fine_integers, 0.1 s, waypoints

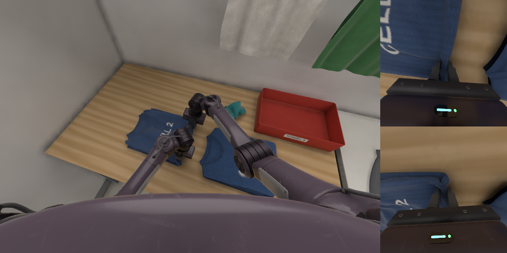R 575 -11 19, 3 10 -99, -31 -95 -11, 18. L 395 48 19, 4 10 -99, -31 -95 -11, 18. Base. Head 0 58. Camera 122 0 741, 53 0 -85, 0 -100 0
57539,-1136,1916,-29985,4734,-205,1779,39471,4754,1911,-29977,4749,-305,1782,0,0,0,20,10133

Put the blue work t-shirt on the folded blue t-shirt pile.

57567,-933,1717,-30012,4656,-168,1462,39566,5123,1756,-30019,4756,-188,1482,3,4,-2,99,10114
